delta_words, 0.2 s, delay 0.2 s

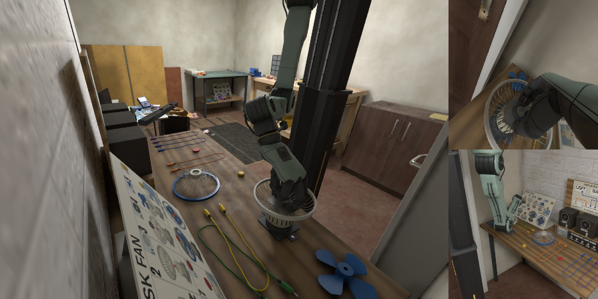R 184 390 461, -1 100 -1, 52 0 -85, 45, tips 19 24 148, 31 88 150, 8 88 150, -14 49 79. Camera 1301, 1 46 89, 100 -3 0

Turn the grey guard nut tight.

R left 1 up 1 near 1 ccw 28 close 9t500505500i500496500m500495500r500500500
